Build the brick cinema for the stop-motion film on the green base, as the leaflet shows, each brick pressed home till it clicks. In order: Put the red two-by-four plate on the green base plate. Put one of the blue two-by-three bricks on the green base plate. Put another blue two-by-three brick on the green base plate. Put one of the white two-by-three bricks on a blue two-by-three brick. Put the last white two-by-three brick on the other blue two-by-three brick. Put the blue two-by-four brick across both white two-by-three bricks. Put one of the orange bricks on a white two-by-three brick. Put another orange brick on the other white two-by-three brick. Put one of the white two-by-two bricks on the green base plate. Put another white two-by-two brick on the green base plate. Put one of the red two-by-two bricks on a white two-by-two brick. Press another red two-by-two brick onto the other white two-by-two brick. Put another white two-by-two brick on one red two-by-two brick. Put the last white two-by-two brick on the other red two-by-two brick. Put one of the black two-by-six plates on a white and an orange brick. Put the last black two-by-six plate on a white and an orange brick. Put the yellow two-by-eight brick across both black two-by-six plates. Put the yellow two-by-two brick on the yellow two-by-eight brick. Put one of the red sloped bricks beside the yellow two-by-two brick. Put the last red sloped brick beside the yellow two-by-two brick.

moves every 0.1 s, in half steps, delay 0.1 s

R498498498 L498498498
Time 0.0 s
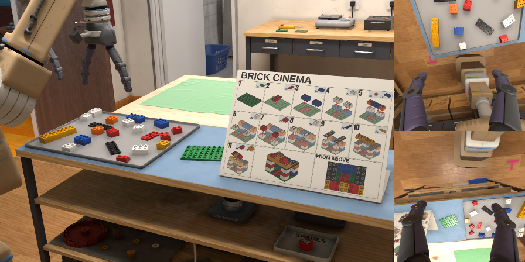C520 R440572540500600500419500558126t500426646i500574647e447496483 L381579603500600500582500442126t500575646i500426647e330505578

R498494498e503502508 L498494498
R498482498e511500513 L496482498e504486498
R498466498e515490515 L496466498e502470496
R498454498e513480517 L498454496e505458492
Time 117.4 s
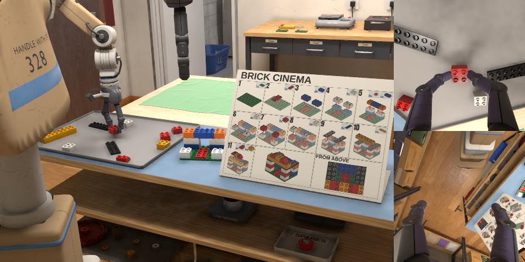C520 R492543459500600500494500600126t500426646i500574647e458473417 L426636634500600500431500572025t500521645i500480646e388526637

L578482434500476500500t500470485
L584482429500472500500
L585484427500472500500
L585484427500472500500
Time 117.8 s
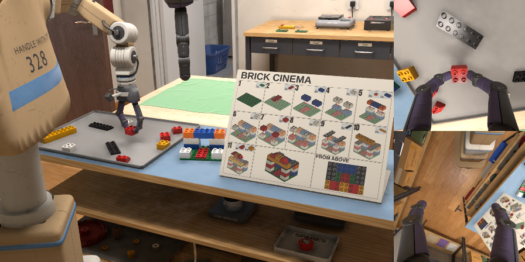C520 R492543459500600500494500600126t500426646i500574647e458473417 L443633620500600500418500558025t500521645i500480646e404529637

L585484427500472500500
L584484429498472500500e603504471
L582484429498474500500
L582482429500474498500
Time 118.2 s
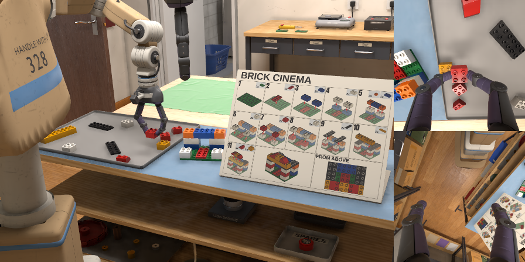C520 R492543459500600500494500600126t500426646i500574647e458473417 L462630605500600499409500540025t500521645i500480646e426530631

L583484427500472498500
L580490431500472500500
L572496438500476500500
L552506452500484498500
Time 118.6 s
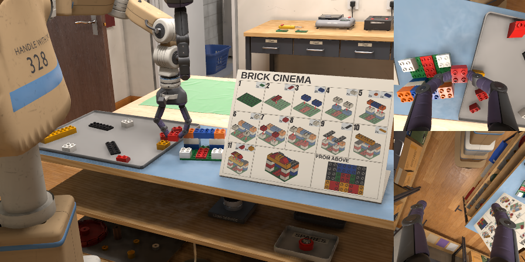C520 R492543459500600500494500600126t500426646i500574647e457473417 L479628590499600500402499522025t500521645i500480646e443532620

L530514473500490498500
L513516487
L502516496
L496510500
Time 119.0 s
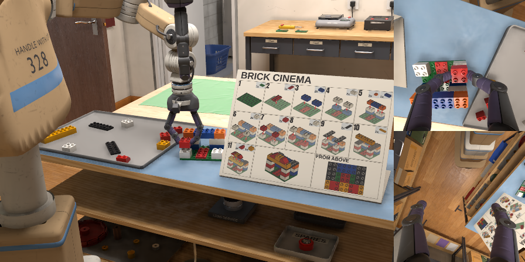C520 R492543459500600500494500600126t500426646i500574647e457473417 L484632587500600500401500517025t500521645i500480646e448535615

hold
L498498498
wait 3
L496498498
L496500500502502500500
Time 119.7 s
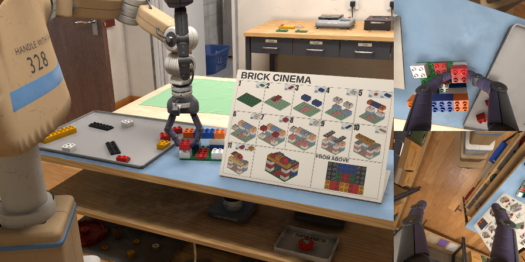C520 R492543459500600500494500600126t500426646i500574647e457473417 L484633587500600500402500517025t500521645i500480646e447535615

L498500500
L500498498500500500500
L498498496
L497498494
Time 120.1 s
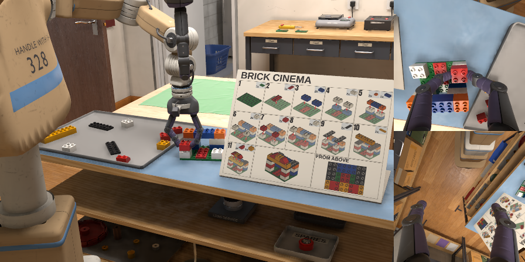C520 R492543459500600500494500600126t500426646i500574647e457473417 L484634587500600500402500518025t500521645i500480646e448536615

L494498497
L494498501
L496500502
L498502498
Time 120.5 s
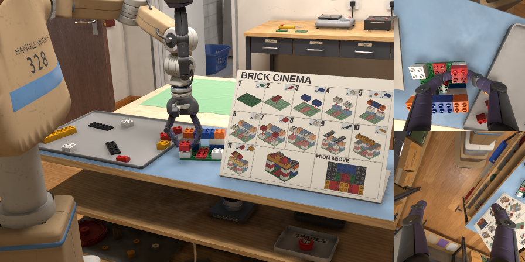C520 R492543459500600500494500600126t500426646i500574647e457473417 L483634587500600500402500518025t500521645i500480646e447536615

L500510496
L500520498
L500518498
L498514498
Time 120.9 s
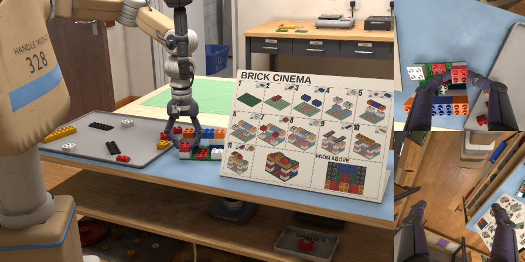C520 R492543459500600500494500600126t500426646i500574647e458473417 L483635587500600500402500518024t500521645i500480645e448537615

hold
hold
L498506498t500477490i500533484
L498500498t500492498i500512497
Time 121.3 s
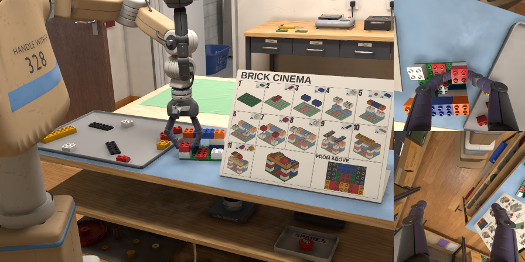C520 R492543459500600500494500600126t500426646i500574647e458473417 L483635587500600500402500518024t500521645i500480645e448537615

L498498498t500501500i500499500
L498494498t500503500i500497500
L498480498t500504500i500495500
L496462502t500506500i500493500e499474506
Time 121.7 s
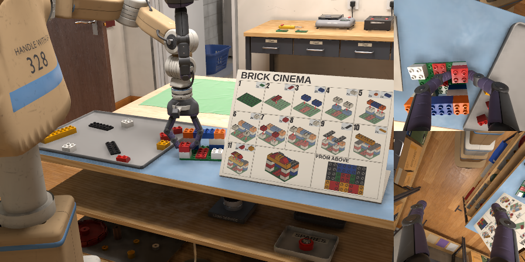C520 R492543459500600500494500600126t500426646i500574647e457473417 L484634587500600500402500518030t500524645i500478646e448536615

L487446517500494500500t500505501i500494501
L479442534500486500500i500495501
L467456559500480500500
L459476579500478500500
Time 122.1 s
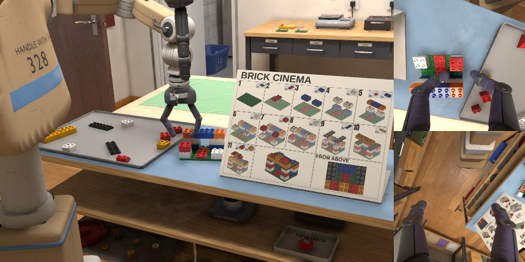C520 R492543459500600500494500600126t500426646i500574647e458473417 L481624592501600500401501511042t500530646i500471646e441529622

L454494588500476502500
L452506590500476502500
L452518588500476500500
L457528579502478500500
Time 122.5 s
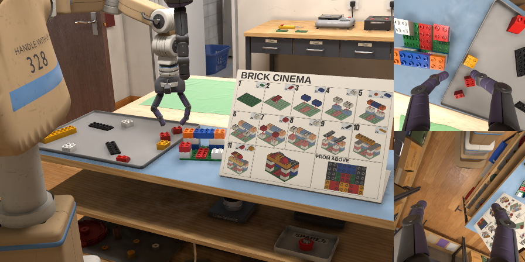C520 R492543459500600500494500600126t500426646i500574647e458473417 L471624612500600499400500494043t500530646i500471647e426529631

L467534559502482500500
L479534534502488500500
L489528515
L496518502500498498500
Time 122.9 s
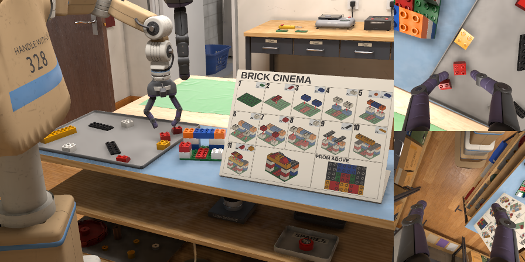C520 R492543459500600500494500600126t500426646i500574647e458473417 L465632623499600500402499482043t500530646i500471647e422532632

L500506496
hold
L498496498
hold
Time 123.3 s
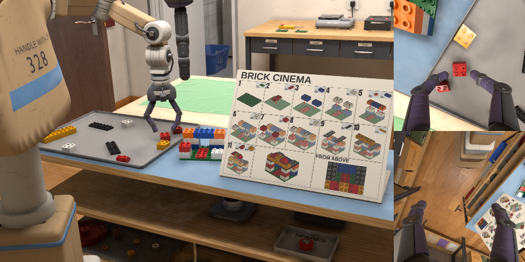C520 R492543459500600500494500600126t500426646i500574647e458473417 L465634623500600500402500482043t500530646i500471647e422532632

L498498498
L498506498
L498516498t500495500i500505500
L498520498500502500500
L498522498t500495500i500505500e519506492
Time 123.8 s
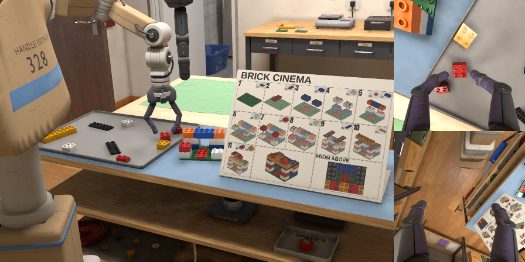C520 R492543459500600500494500600126t500426646i500574647e458473417 L466636623500600500402500482039t500528646i500472647e423534632

L498516498t500495500i500505500e515504493
L498504498t500495500i500505500
Lt500495500i500505500
Lt500495499i500508498
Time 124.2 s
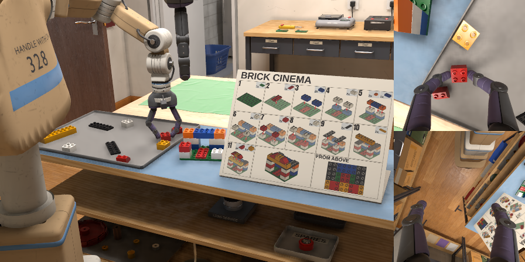C520 R492543459500600500494500600126t500426646i500574647e458473417 L466640623500600500402500483029t500522646i500477647e424534631

L498482498t500484493i500526489
L500464496t500473487i500540478
L507440489500504500500t500470484i500543474
L518424477500510500500t500470484i500544474
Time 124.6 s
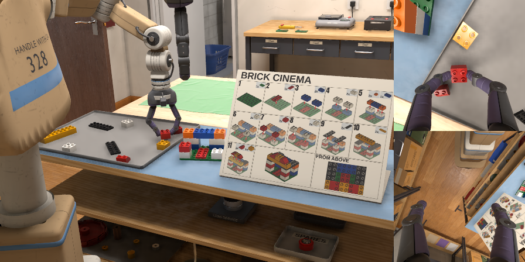C520 R492543459500600500494500600126t500426646i500574647e458473417 L466635623500600500401500483025t500520645i500479646e423531632

L535426461502514502500t500470485
L553436444502514502500t500471485
L566458431500514502500
L573476424500516500500
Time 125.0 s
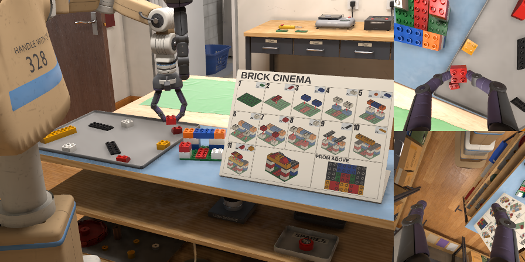C520 R492543459500600500494500600126t500426646i500574647e458473417 L475621614500600500400500492025t500520645i500479646e432528628

L575488420500518500500e587494441
L575494422500516500500
L575498422500516500500
L571504424500516500500
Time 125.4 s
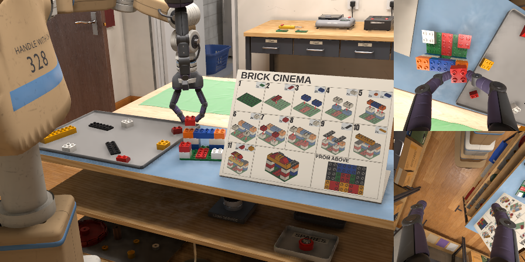C520 R492543459500600500494500600126t500426646i500574647e458473417 L492619598500600500400500504025t500520645i500479646e449527615

L566518427500516498500
L555532439500514498500
L538544459500510498500
L518548479500508498500
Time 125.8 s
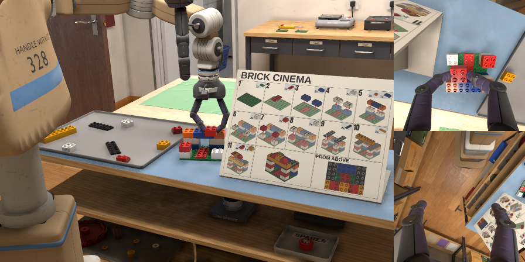C520 R492543459500600500494500600126t500426646i500574647e458473417 L505625584499600499401499515025t500520645i500479646e460532598

L505540492
L498522498
L496508500
L496502500
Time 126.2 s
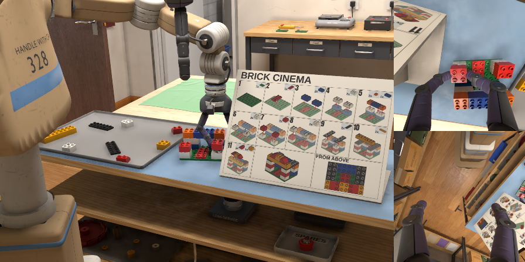C520 R492543459500600500494500600126t500426646i500574647e458473417 L507633582499600500402500518025t500520645i500479646e461536595

hold
L496498498
hold
hold
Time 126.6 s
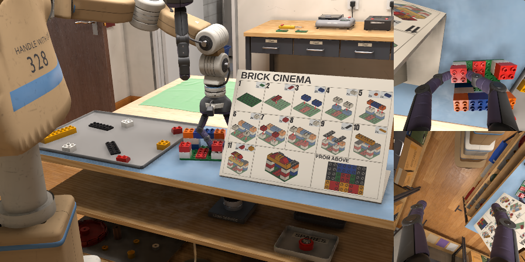C520 R492543459500600500494500600126t500426646i500574647e458473417 L507633582500600500402500518025t500520645i500479646e461537595

hold
hold
L496496500
L494496499
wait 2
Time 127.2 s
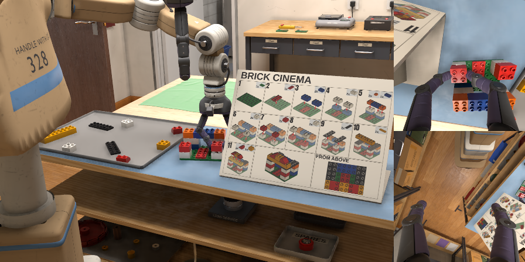C520 R492543459500600500494500600126t500426646i500574647e458473417 L507633583500600500402500518025t500520645i500479646e461537596

hold
L494496499500500498500
L492498499500500496500
L494498499
L498498502
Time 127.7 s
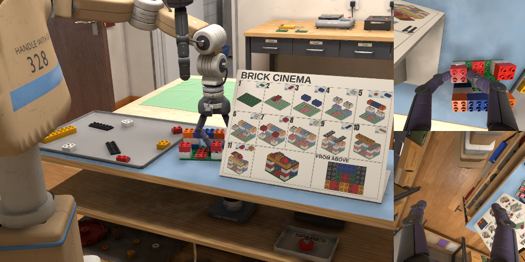C520 R492543459500600500494500600126t500426646i500574647e458473417 L506633583502600500402502518025t500520645i500479646e460537598

L500498498
L497498494
L492498495
L490496499
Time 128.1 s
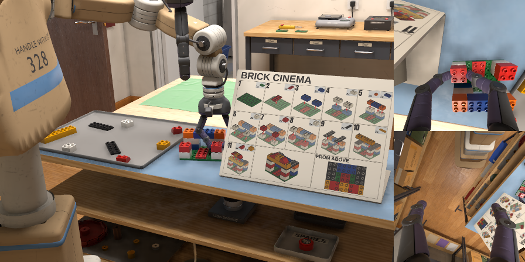C520 R492543459500600500494500600126t500426646i500574647e458473417 L506634582502600500402502518025t500520645i500479646e460537597

L494498501
L500502500
L500512498
L498520498
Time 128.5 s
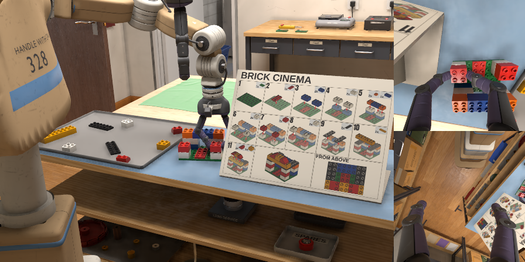C520 R492543459500600500494500600126t500426646i500574647e458473417 L506634583501600500402501518025t500520645i500479646e460537597

L498518500
hold
hold
L498506500t500477490i500534484
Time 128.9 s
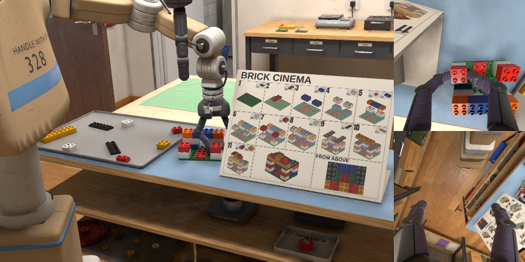C520 R492543459500600500494500600126t500426646i500574647e458473417 L506635583502600500402502518024t500520644i500479645e461538596

L498498500t500492497i500513496
L498498500t500501500i500499500
L496494500t500503500i500497500
L494476499t500504500i500495500
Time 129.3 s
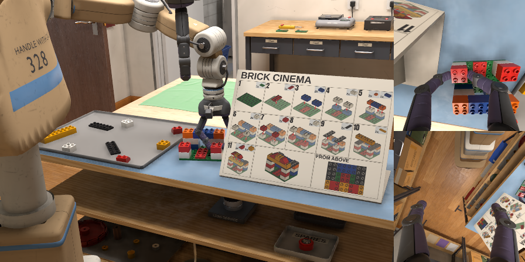C520 R492544459500600500494500600126t500426646i500574647e458473417 L507634583501600500402501518029t500523645i500477646e460538597

L490458503500502498500t500506500i500494500
L476442518500508500500t500505501e485460537
L459442537500514502500t500505501i500496501e476456550
L437454561500518502500
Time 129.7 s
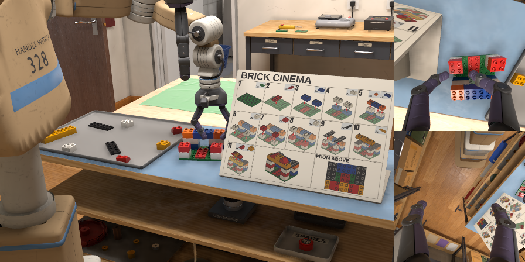C520 R492543459500600500494500600126t500426646i500574647e457473417 L502624587502600500403502523041t500529645i500471646e456530606

L419474579500520500500
L410494589500522502500
L406502594500524502500
L406506594500526502500
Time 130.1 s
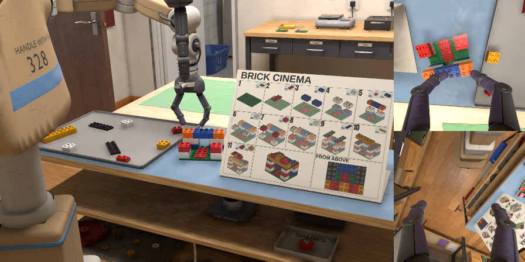C520 R492543459500600500494500600126t500426646i500574647e458473417 L484622606502600500408502539044t500530646i500470647e439527624

L406508592500524502500
L406508590502524502500
L408508590502524502500
L408508590500524502500
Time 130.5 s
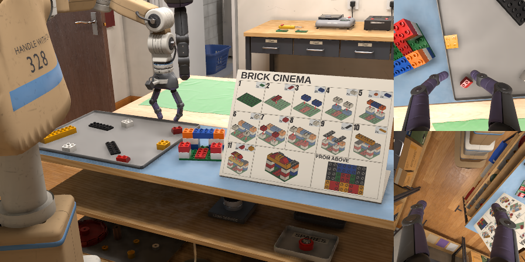C520 R492543459500600500494500600126t500426646i500574647e458473417 L465624626501600500416501555044t500530646i500470647e418527634

L404508592500524502500
L406508592502524500500
L408508590502524500500
L410510589502524502500
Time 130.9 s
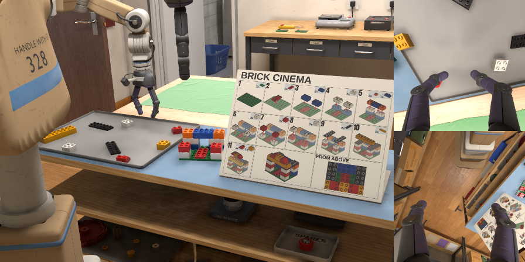C520 R492543459500600500494500600126t500426646i500574647e458473417 L445627646501600499427501569044t500530646i500470647e400527637

L419512579502522502500
L434516565502518500500
L454518542502512500500
L476518520
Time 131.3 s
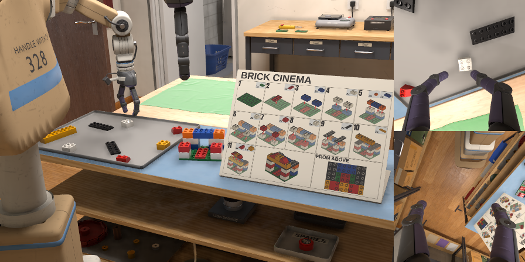C520 R492543459500600500494500600126t500426646i500574647e458473417 L431631660500600499437500578044t500530646i500470647e394527637

L490514505
L498506498
hold
hold
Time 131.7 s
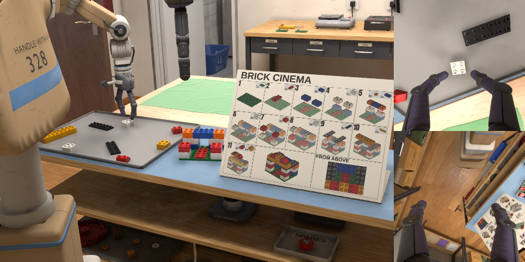C520 R492543459500600500494500600126t500426646i500574647e458473417 L430633661500600500437500578044t500530646i500470647e395527637

hold
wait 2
L500498496
hold
hold
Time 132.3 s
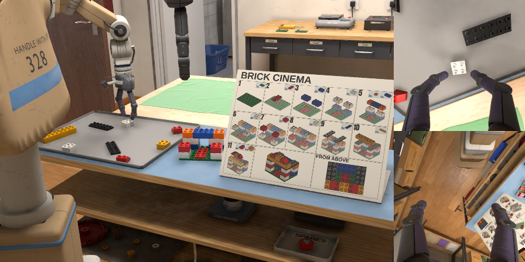C520 R492543459500600500494500600126t500426646i500574647e458473417 L430634661500600500437500578044t500530646i500470647e396528637

hold
L497498492500492498500
L495502488500484498500
L495508492500484500500
L496516496500490500500t500496500i500505500
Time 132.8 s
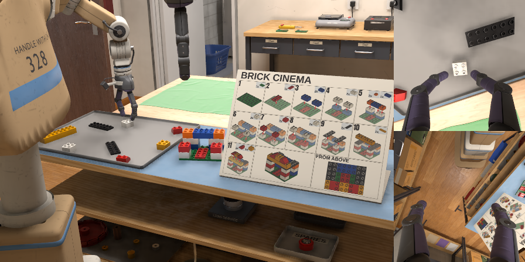C520 R492543459500600500494500600126t500426646i500574647e458473417 L430635660500600500432500573044t500530646i500470647e395528637

L498520498500494500500
L498518498t500496500i500505500
L498510498t500496500i500505500
L498504498t500496500i500505500
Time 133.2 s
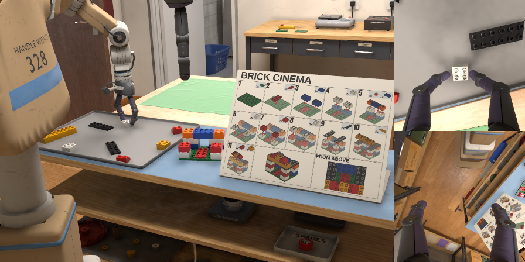C520 R492543459500600500494500600126t500426646i500574647e458473417 L430639660500600500429500571035t500526646i500475647e398529637

Lt500496500i500505500
L498496496t500496500i500505500
L498486496t500495498i500509497
L505478492t500483493i500526488
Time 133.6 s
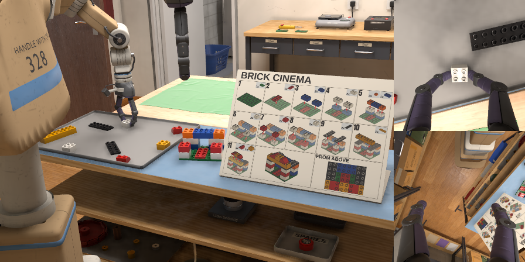C520 R492543459500600500494500600126t500426646i500574647e458473417 L430639660500600500429500571029t500523646i500478647e398529637

L520474478500498500500t500472487i500541477
L536474459500494500500t500470485i500543474
L555472439500490500500t500470485
L571472424500484500500
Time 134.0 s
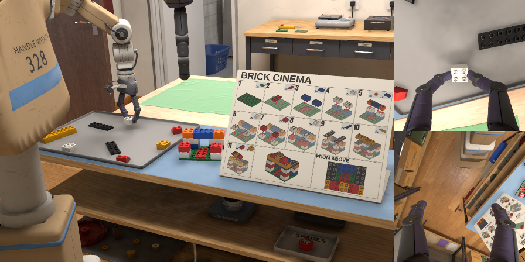C520 R492543459500600500494500600126t500426646i500574647e458473417 L436635654500600500427500568025t500522645i500480646e398528637

L582470415500480500500
L584472413500480500500
L586472411498480500500
L584472411498480500500e582498483
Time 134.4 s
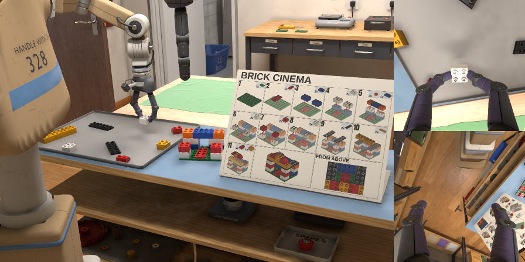C520 R492543459500600500494500600126t500426646i500574647e458473417 L454629636500600501418500558025t500521645i500480646e411529636

L584472411500480500500
L584470411500480500500
L582472413500482500500
L584472411500480500500
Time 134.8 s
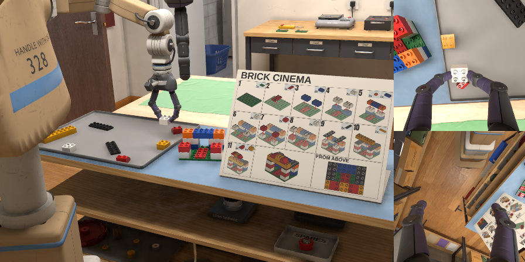C520 R492543459500600500494500600126t500426646i500574647e457473417 L472624617500600500411500545025t500521645i500480646e430528629

L584472411498480500500
L586472409498480500500e594490430
L584476411500480500500e589486419
L582484415500480498500e586488413
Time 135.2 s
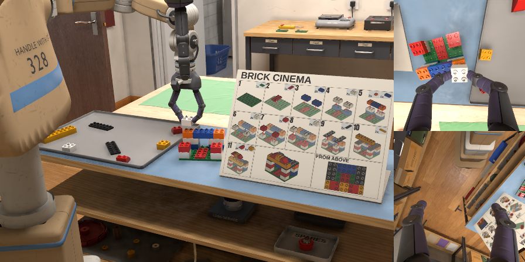C520 R492543459500600500494500600126t500426646i500574647e458473417 L491618598499600499405500531025t500521645i500480646e449526615

L571500424500484498500e565506415
L555516439500486498500
L531536461500490498500
L516544479500494498500
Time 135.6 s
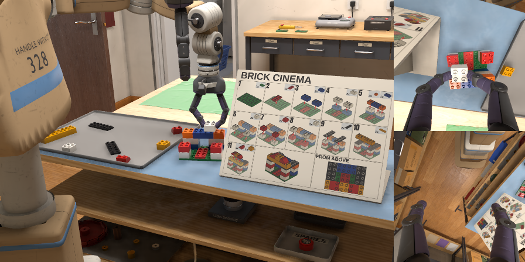C520 R492543459500600500494500600126t500426646i500574647e457473417 L506620584500600499402500520025t500521645i500480646e460529600

L503534494
L498522498
L496510500
hold
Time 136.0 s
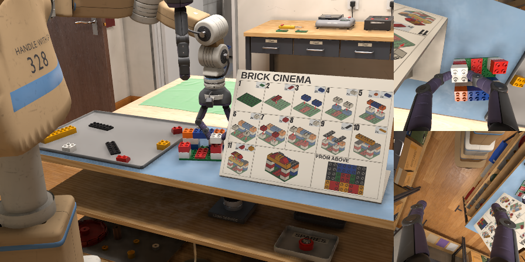C520 R492543459500600500494500600126t500426646i500574647e457473417 L507628582500600500402500518025t500521645i500480646e461533597

hold
hold
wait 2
L494496499
hold
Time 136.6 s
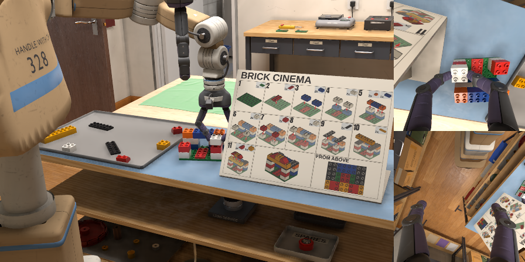C520 R492543459500600500494500600126t500426646i500574647e457473417 L507628583500600500402500518025t500521645i500480646e461533598

hold
hold
L496500500500498500500
L496502502
L498500500500498500500
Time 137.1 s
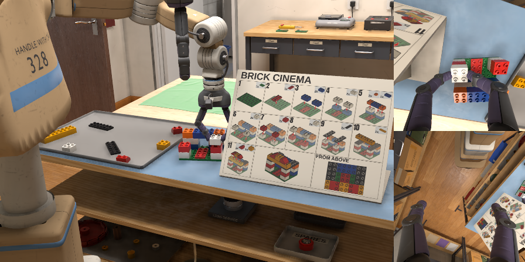C520 R492543459500600500494500600126t500426646i500574647e457473417 L506628583500600500402500517025t500521645i500480646e461533598

L498498498
L494498496
L492498497
L494498501
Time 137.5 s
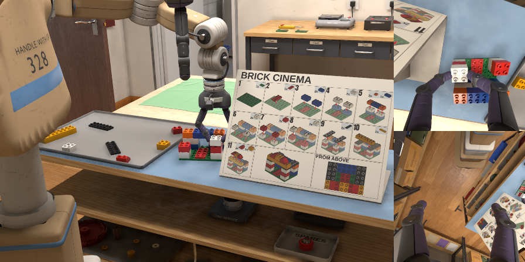C520 R492543459500600500494500600126t500426646i500574647e457473417 L506629583500600500401500517025t500521645i500480646e461534598

L498498504
L498500502
L498502496
L496512496
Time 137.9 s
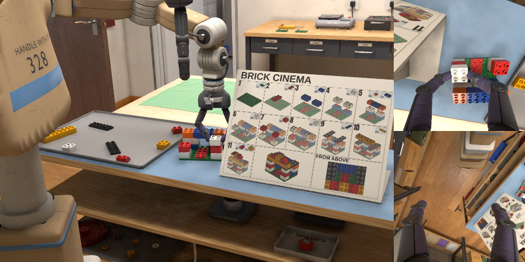C520 R492543459500600500494500600126t500426646i500574647e458473417 L506629583500600500401500517025t500521645i500480646e461534598

L496522496
L496522498
hold
hold
